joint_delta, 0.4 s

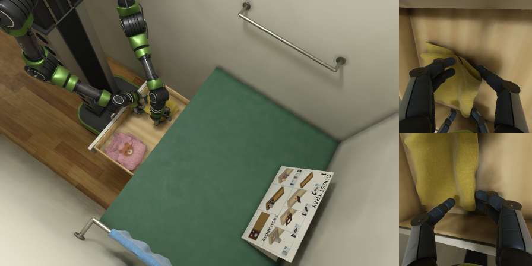R joints -16 -17 79 69 -51 64, 330 -37 740, 22 26 -94, -4 -96 -27, 38, tips 0 -28 146, 12 27 147, -12 27 147. L joints -34 17 49 23 -51 107, 466 -33 740, 10 27 -96, -3 -96 -28, 38, tips 0 28 146, 12 -27 147, -12 -27 147. Torso joints 755. Base. Camera 839 -500 2170, -10 33 -94, 85 52 9

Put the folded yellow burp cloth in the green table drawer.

R559480544471443502499t500500500i500500500m500500500 L477509515487486536501t500500500i500500500 B500500500
